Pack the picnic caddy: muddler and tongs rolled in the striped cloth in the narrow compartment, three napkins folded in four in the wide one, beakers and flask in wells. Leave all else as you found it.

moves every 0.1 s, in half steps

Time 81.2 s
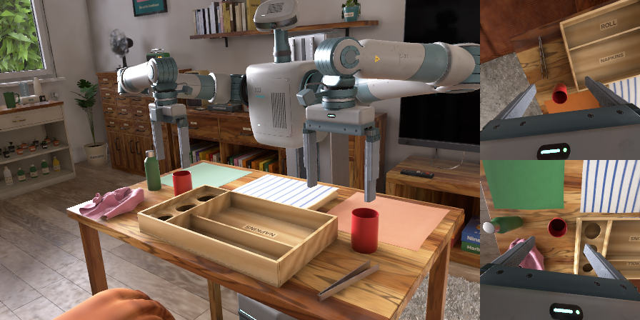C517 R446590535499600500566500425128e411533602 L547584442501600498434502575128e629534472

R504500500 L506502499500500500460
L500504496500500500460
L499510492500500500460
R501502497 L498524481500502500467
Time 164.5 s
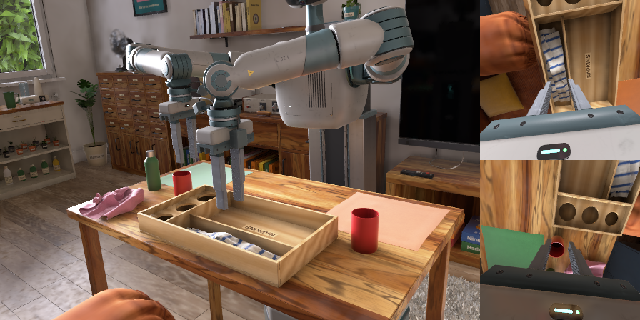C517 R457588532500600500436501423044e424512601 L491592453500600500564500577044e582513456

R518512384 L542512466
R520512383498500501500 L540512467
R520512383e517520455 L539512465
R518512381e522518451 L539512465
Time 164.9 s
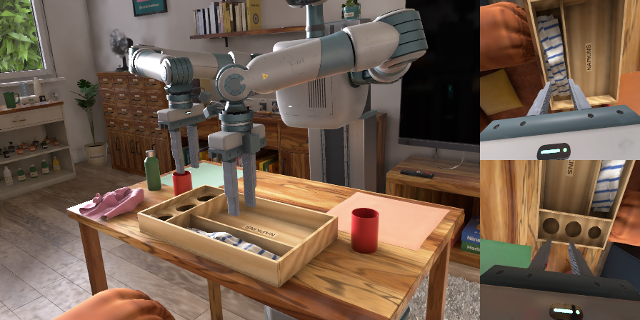C517 R460590513500600501436501423044e431514584 L497593447500600500564500577044e588514454

R518514381e524518451 L540512464
R518514381 L542512466
R520514383 L542512466e478490508
R518516384 L540514467e475490508
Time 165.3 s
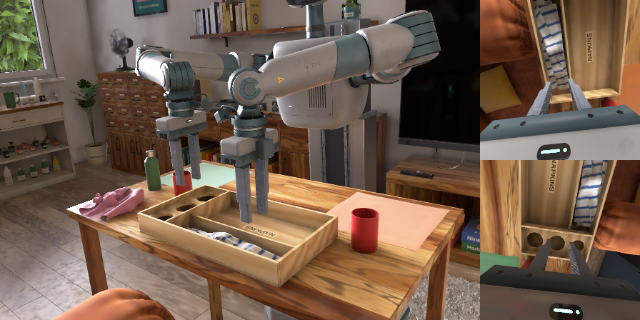C517 R462592494500600501436501423044e441516568 L504595441500600500564500577044e593515453

R518518387 L537516467
R515532399 L534524469
R512544417 L529534476
R508556444 L520544483
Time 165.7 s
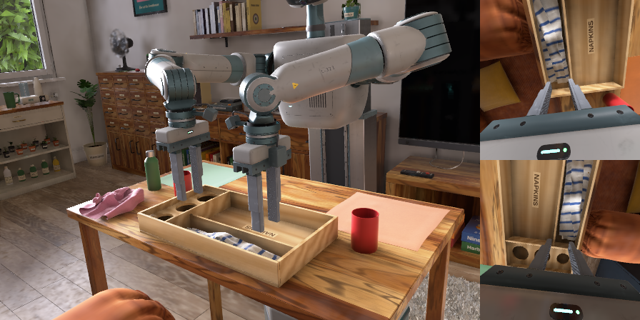C517 R465596477501600501436501423044e452521554 L509598436500600500564500577044e597517452

R503560466 L512548493
R502550483 L505540496
R501536492 L502528499
R502520496 L502516499
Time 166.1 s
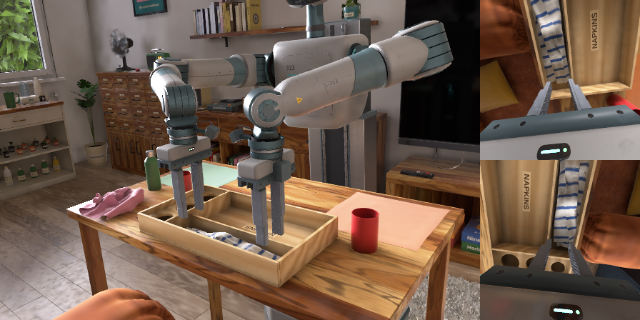C517 R465604473500600500436500423044e455526551 L510605435500600500564500577044e598521451

L503508500
hold
hold
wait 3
R500502500
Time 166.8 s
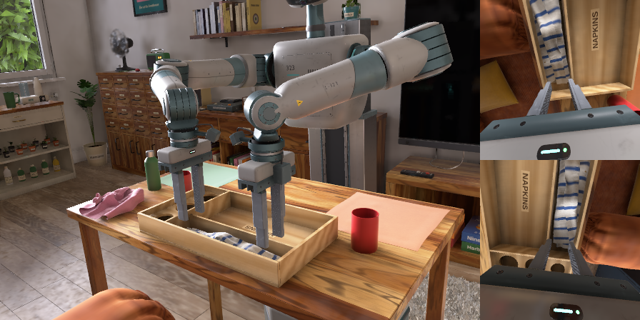C517 R465606473500600500436500423044e455527551 L510606435500600500564500577044e598521451

hold
R499502498
hold
hold
hold
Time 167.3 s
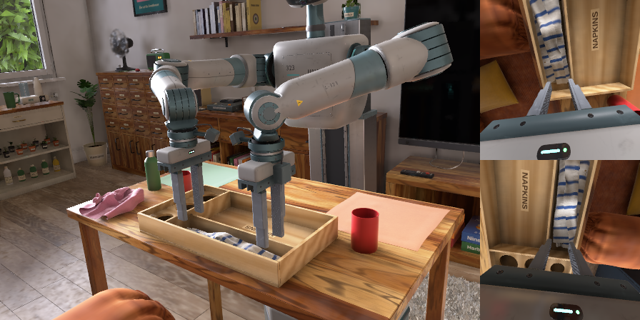C517 R465606473500600500436500423044e455527551 L510606435500600500564500577044e598521451

R502502499 L502504499
R502506499 L502506499
R502512499 L502514499
R500520500 L500520500
R499526498500500503500 L501528502e448494512
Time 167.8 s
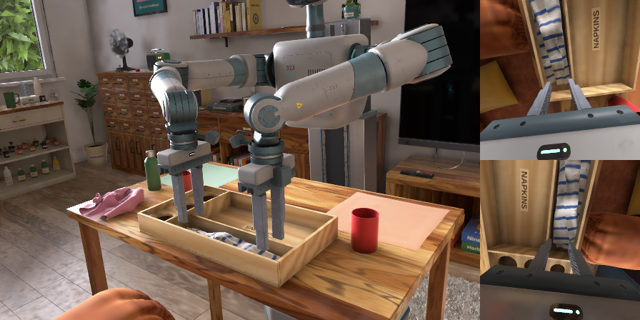C517 R465608473500600500436500423044e455528551 L510607435500600500564500577044e597522451

R499532498 L501532502500500503500
R499534498 L501536502
R500538500498500501500 L503538500498500501500
R500538500 L500538500498500501500
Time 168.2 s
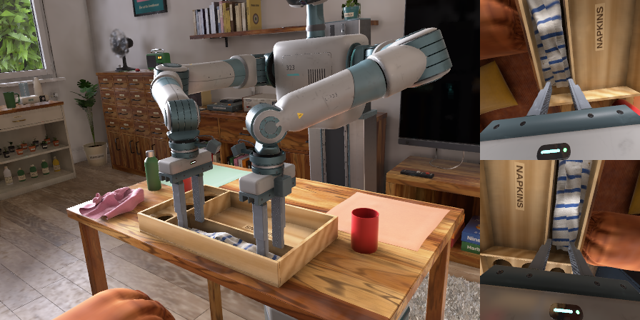C517 R465613473499600499436499423044e455531551 L510613436499600499564501577044e597524451

R500538500 L500538500
R502534499 L500534500
R502536499 L502530499
R502538499 L502526499
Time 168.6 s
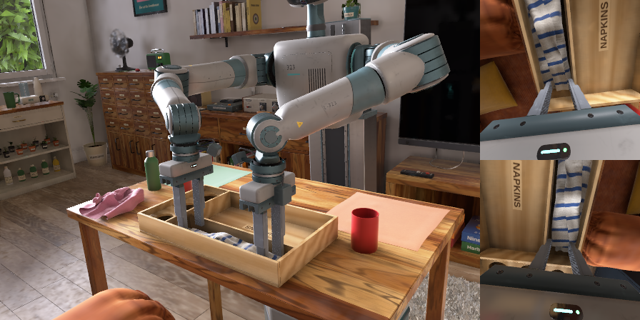C517 R464614473498600497436496424044e454532552 L510617436499600498564502577043e596527451

R502540499
L502516499
hold
hold
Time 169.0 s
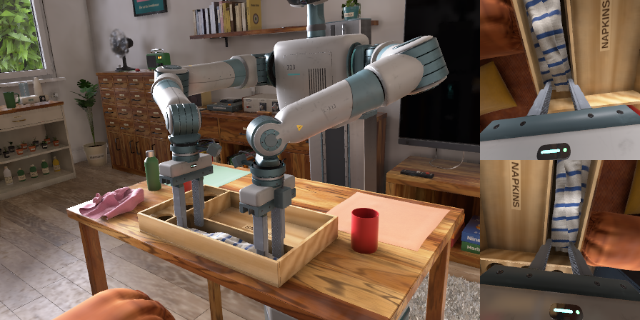C517 R464614473498600495435495424043e454532552 L510618436499600499564502577043e596528451

hold
hold
hold
hold
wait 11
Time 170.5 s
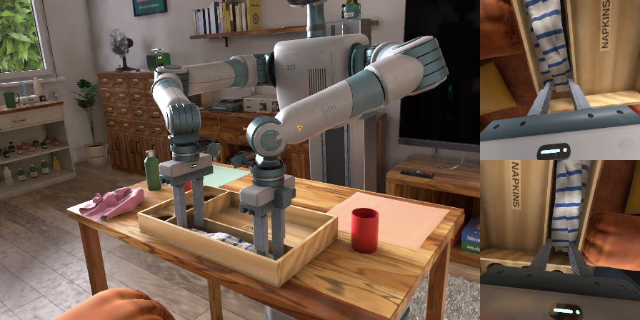C517 R464614473498600496436495424043e454532552 L510618436499600499564502577044e596528451

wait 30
R504536502
R504534502
R503528500
R503520500 L503506497
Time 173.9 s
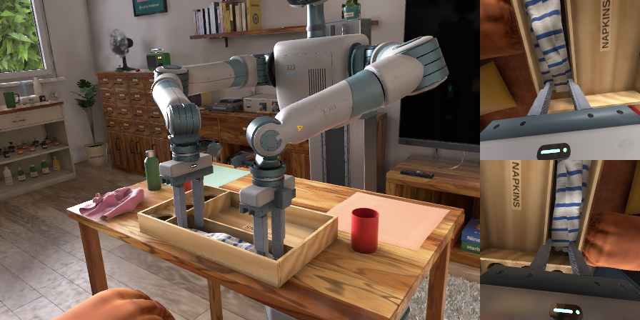C517 R464614473498600496436495424043e454532552 L510618436499600499564502577044e596528451

R501510502 L503504497
R500500503
R497494505 L502500499
R494490508
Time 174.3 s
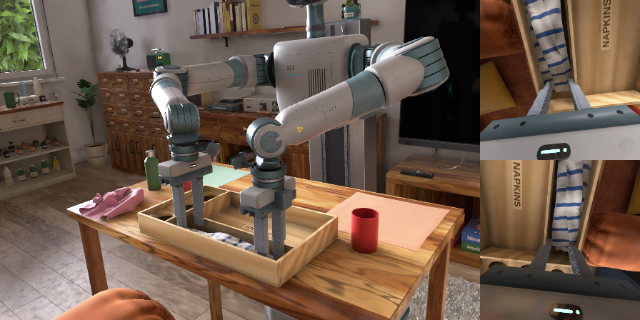C517 R464614473499600498436497423044e454532552 L510619435499600499564501577044e596528451

R490490510
R489492512
R492498509
R494502505
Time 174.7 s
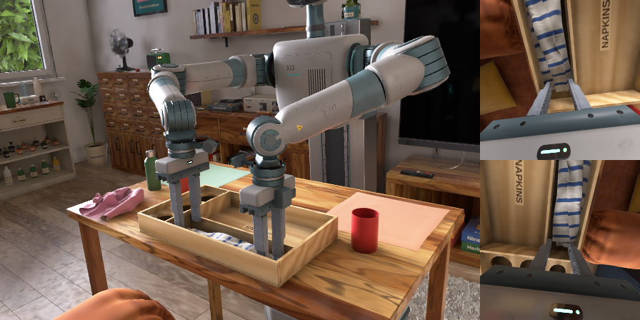C517 R462612475499600499436498423044e452531553 L510618436499600499564502577044e596528451

hold
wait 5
R502504499 L502504499
hold
hold
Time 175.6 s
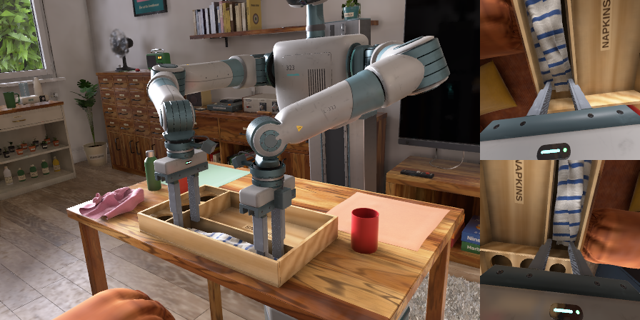C517 R462613476499600499436498423044e452531554 L510618436499600499564502577044e596528451

R502506499
R502508499
R502514499
R502518499
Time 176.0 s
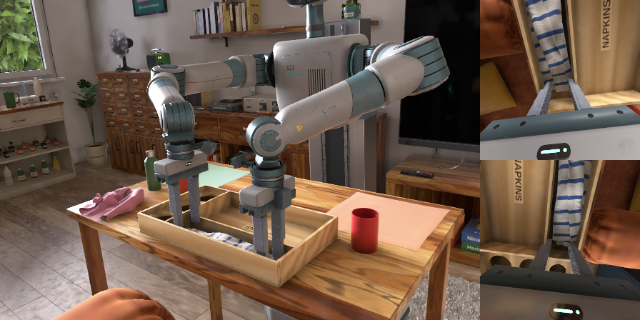C517 R462614476499600499436498423044e452531554 L510618436499600499564502577044e596528451

R502518499
R502514499
hold
hold
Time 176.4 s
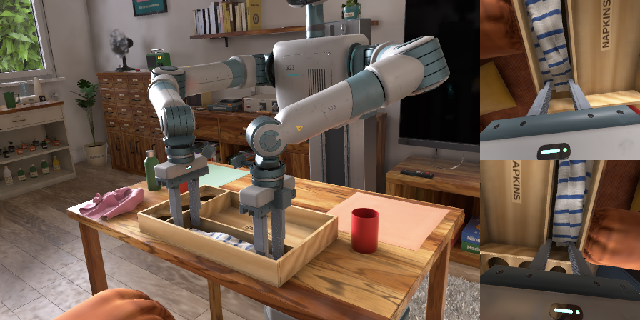C517 R462616476499600499436498423044e452532554 L510618436499600499564502577044e596528451

hold
R502504499
R502508499
R502512499
R502516499
R502516499
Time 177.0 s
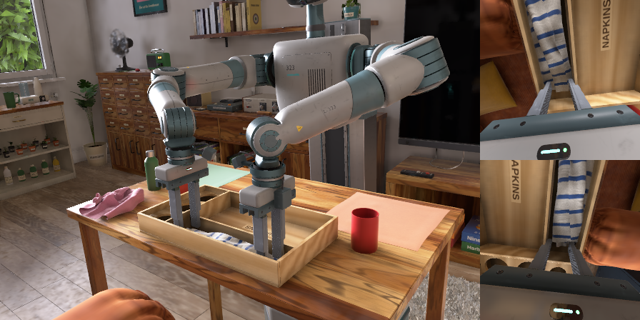C517 R461617476499600499436498423044e452533554 L510619436499600499564502577044e596528451

R502514499
hold
hold
hold
R502504499
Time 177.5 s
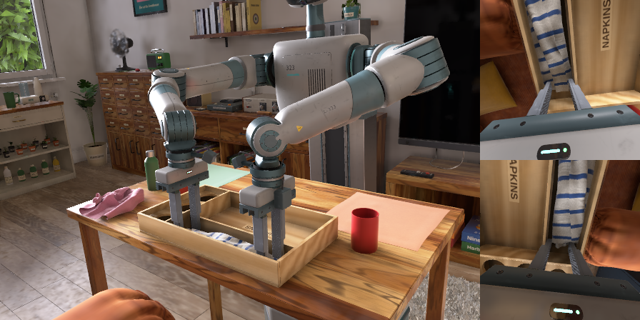C517 R461618476499600499436498423044e452534553 L510619436499600499564502577044e596528451

R502506499
R502508499
R502508499
hold
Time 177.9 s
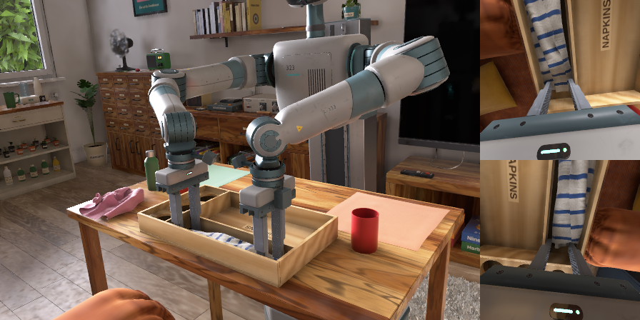C517 R461619476499600499436498423044e452535553 L510619436499600499564502577044e596528451

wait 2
R503504497
hold
R505506496
hold
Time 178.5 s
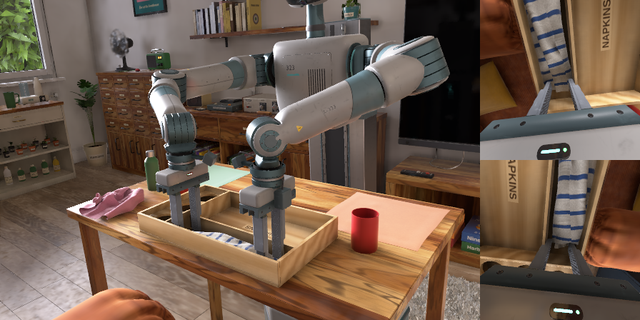C517 R462620476499600499436498423044e453535553 L510619436499600499564502577044e596528451

hold
hold
R503504497500500500497 L502504499500500500497
hold
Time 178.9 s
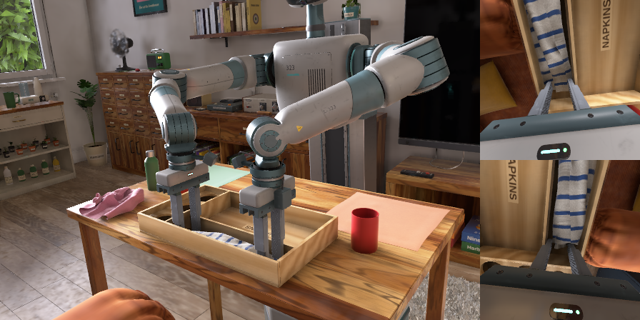C517 R462620476499600499436498423041e453535553 L510619436499600499564502577041e596528451

R502504499498500501497 L502502499500500500497
hold
R502504499500500500497 L501502502500500500497
hold
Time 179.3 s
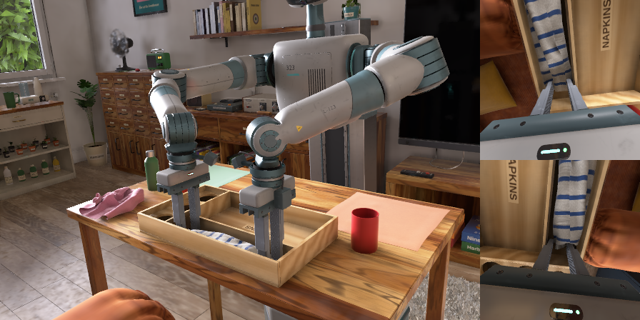C517 R462620476499600499436498423035e452535553 L510619436499600499564502577035e596528451

R500504497500500500497 L502502499500500500497
L502502499
R500504497500500500497 L502502499501500502497
hold
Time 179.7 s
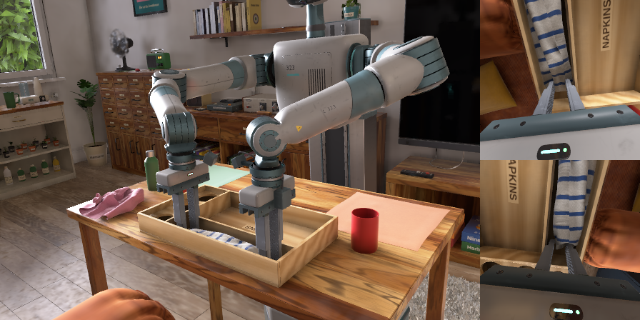C517 R462620475499600499436498423029e453535553 L510618436499600499564502577029e596528451

R502504499501500502497 L502504499501500502497
L502502499500500500500
R502504499500500503497 L502502499500500500497
hold
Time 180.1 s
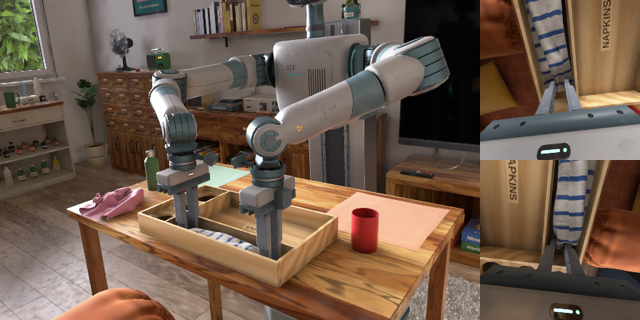C517 R462620475498600499436498423024e453535553 L510619436499600499564502577023e596528451

R500504500500500500497 L503502500500500500497
hold
R499504498500500500497 L503504500500500500497
hold
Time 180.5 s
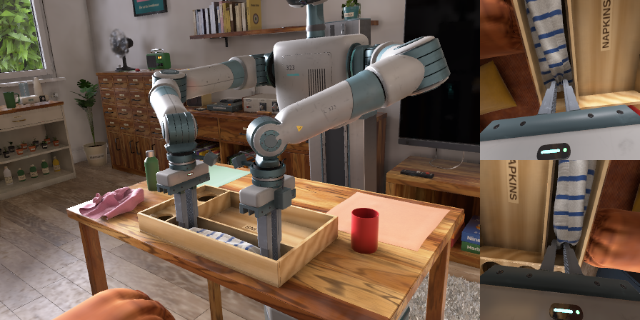C517 R462620476499600499436498423018e453535553 L510619436499600499564502577017e596528451

R500504497500500500497 L502504499500500500497
L502502499
R502504499500500500497 L502502499500500500497
hold
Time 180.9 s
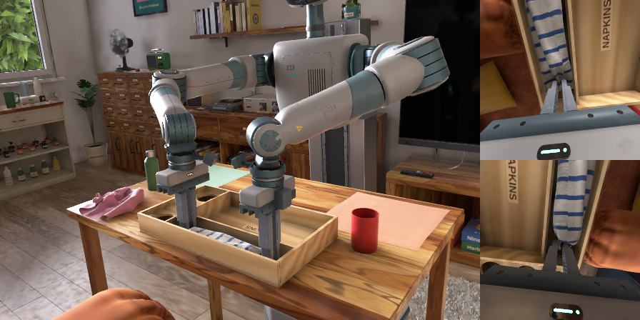C517 R462620475499600498436498423012e453535553 L510619436499600498564502577011e596528451

R502504499500500500497 L502502499500500500497
hold
R502504499501500502497 L502502499501500502497
hold
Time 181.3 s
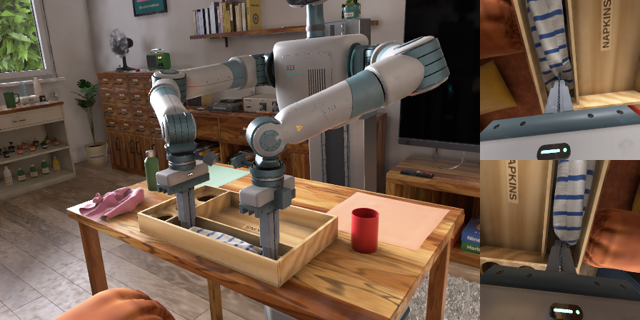C517 R462620475499600498436498423003e453535553 L510618435499600499564502577002e596528451

R502504499501500502497
R502504499500500500500
hold
R502504499500500500507
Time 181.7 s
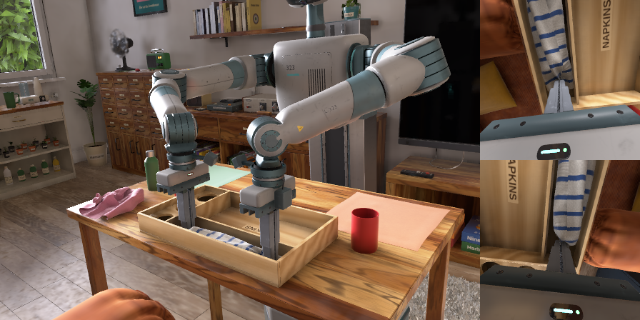C517 R462620475499600498436498423003e453535553 L510618436498600499564502577002e597528451

hold
hold
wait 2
R502504499500500500492 L503502500500500500497
R502502499
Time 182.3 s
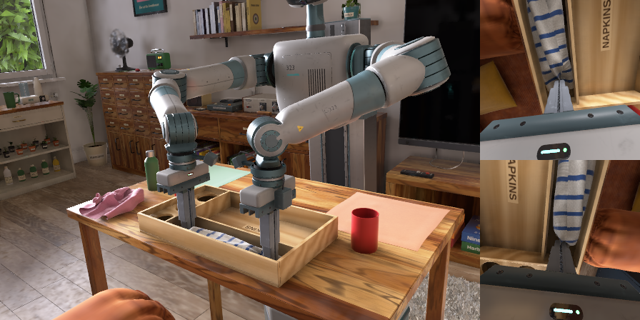C517 R462620475499600498436498423003e453535553 L510618436498600499564502577002e597528451

R503498500 L503498500
R503492500 L503492500502500499500
R503486503502500499500 L504486502
R503482503 L504484502
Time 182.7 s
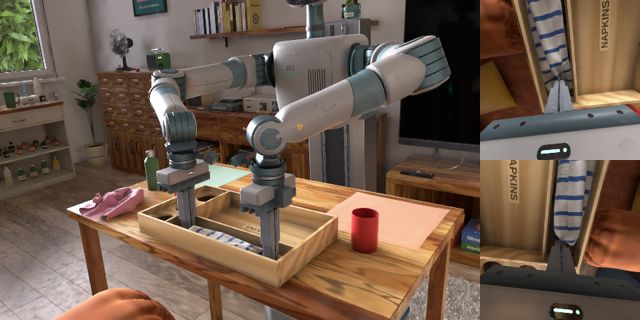C517 R462619476499600498436498423003e452534554 L510617436499600499564501577002e597527451

R503480503 L506482501e455470511
R505480503 L506480501
R505480503503500500500 L506480501502500499500
R505482503 L507482502
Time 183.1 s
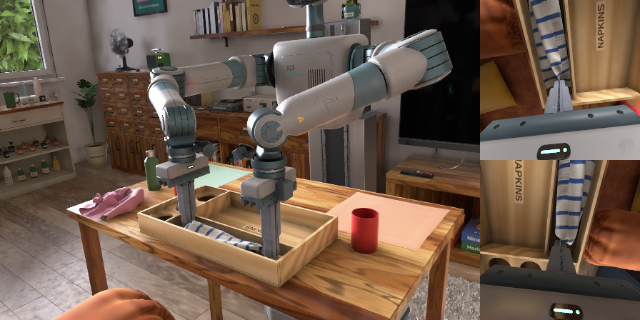C517 R462615477499600499436499423003e452532554 L511614436499600499564501577002e598525451

R504482502 L506484501
R503486500502500499500 L506486501
R503490500 L503490500
R502494499
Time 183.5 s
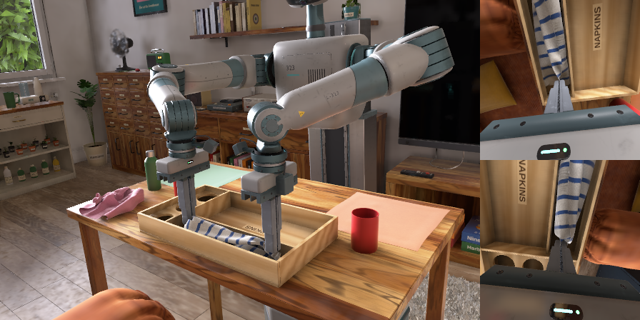C517 R463612477500600500436500423003e452531554 L511611436500600500564500577002e598523451

R502498499
hold
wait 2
L502504499
L500508500
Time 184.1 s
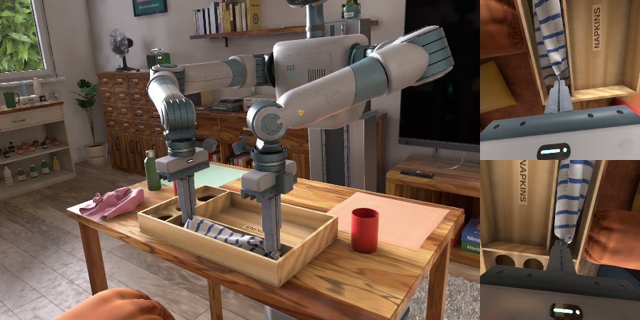C517 R463612477500600500436500423003e452531554 L511611436500600500564500577002e598523451

L497514500
L494520499
L492524499498500501500
L492524499
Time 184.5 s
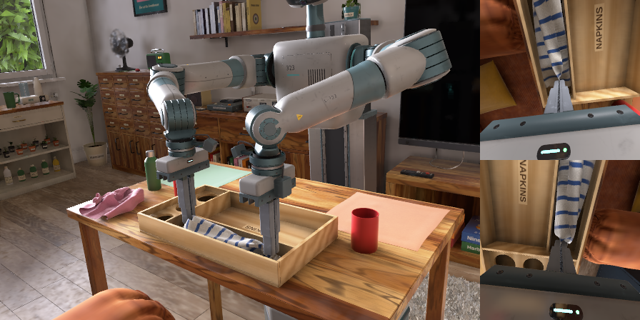C517 R463612477500600500436500423003e452531554 L510613436500600500564500577002e597525451

L494520499
L497514500498500501500
hold
hold
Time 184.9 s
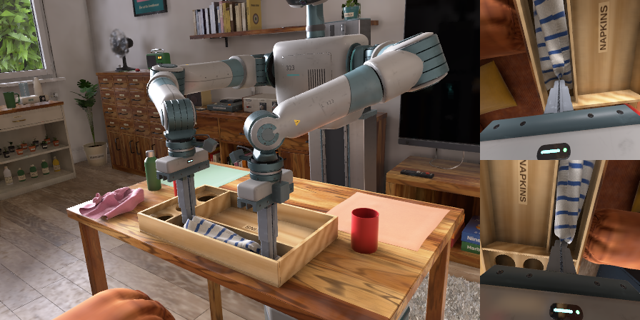C517 R463612477500600500436500423003e452531554 L509616436499600499564502577002e596526451

hold
hold
L502502499501500502540
L502502499501500502540
L502502499500500500532
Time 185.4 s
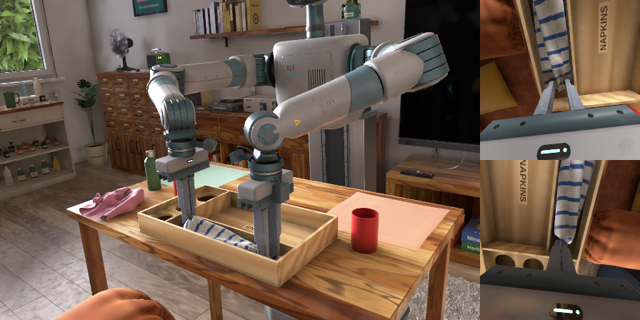C517 R463612477500600500436500423003e452531554 L509616436499600499564502577042e596526451

hold
hold
hold
L502504499
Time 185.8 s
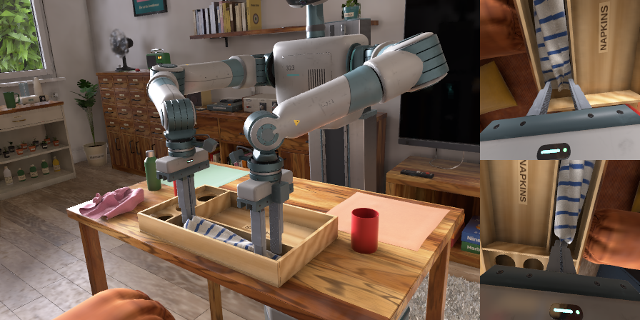C517 R463612477500600500436500423003e452531554 L509616436499600499564502577045e596526451

L502508499
L503512500
L503516500
L503514500
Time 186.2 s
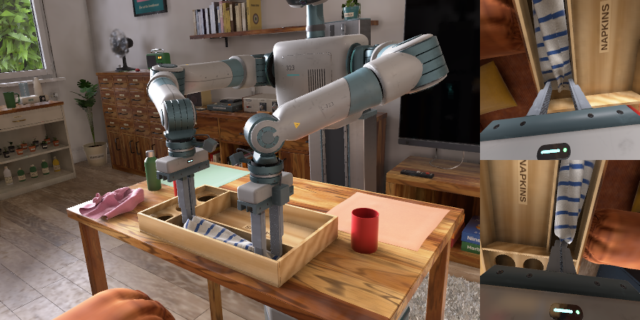C517 R463612477500600500436500423003e452531554 L509617436499600499564502577045e596527451

L502512499
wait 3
L503504500
L503506500
L503508500
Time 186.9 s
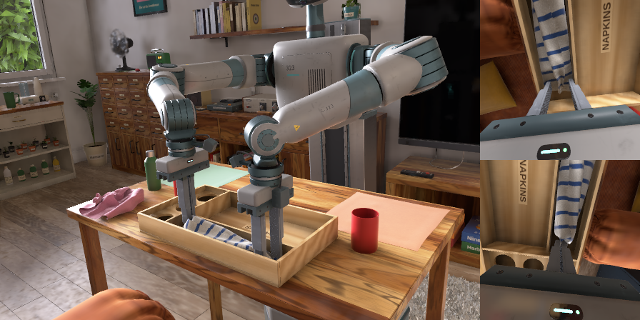C517 R463612477500600500436500423003e452531554 L509618436499600499564502577044e595528451

L502510499
hold
hold
hold
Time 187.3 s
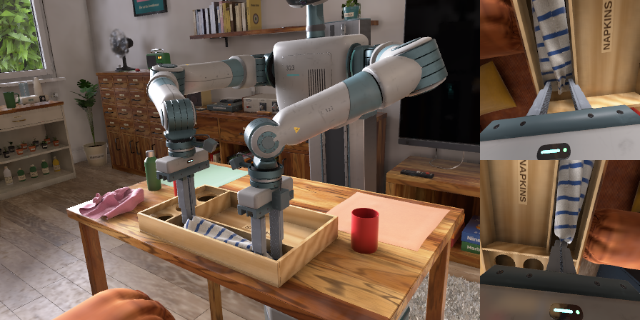C517 R463612477500600500436500423003e452531554 L509619436499600499564502577045e595528451

hold
L503504500
hold
L503506500
hold
L502506499
hold
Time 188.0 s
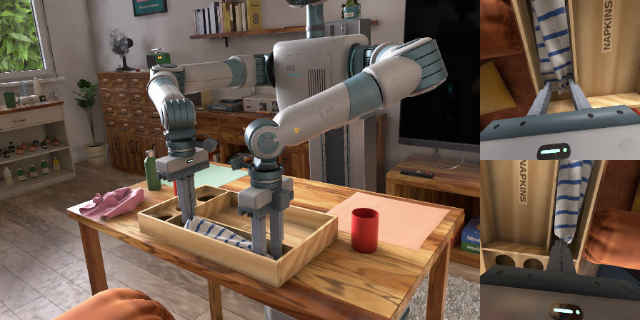C517 R463612477500600500436500423003e452531554 L509620436499600499564502577045e595528451

hold
hold
L502504499501500502497
hold
L503504500500500500497
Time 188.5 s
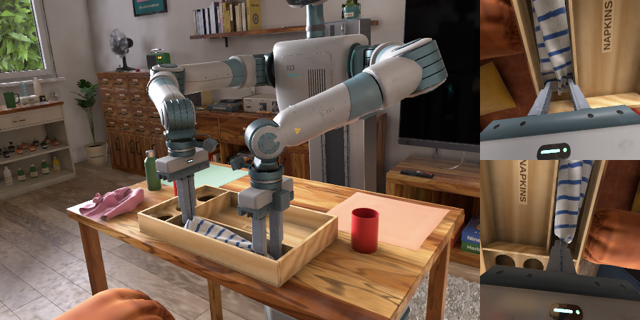C517 R463612477500600500436500423003e452531554 L509620436499600499564502577038e595529451

hold
L503504500500500500497
hold
L502504499500500500497
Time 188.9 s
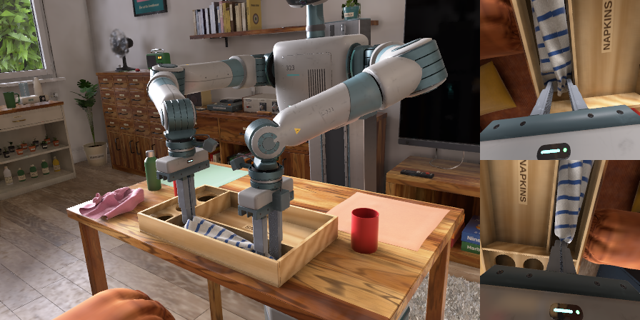C517 R463612477500600500436500423003e452531554 L509620436499600499564501577033e595529451

hold
L502504499500500500497
hold
L502504499501500502497
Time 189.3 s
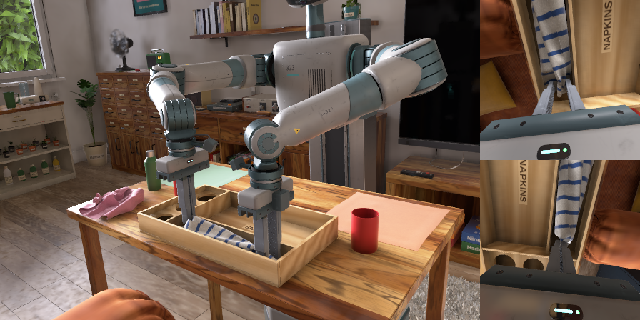C517 R463612477500600500436500423003e452531554 L509620436499600499564501577027e595529451

hold
L502504499500500500497
hold
L502504499500500500497
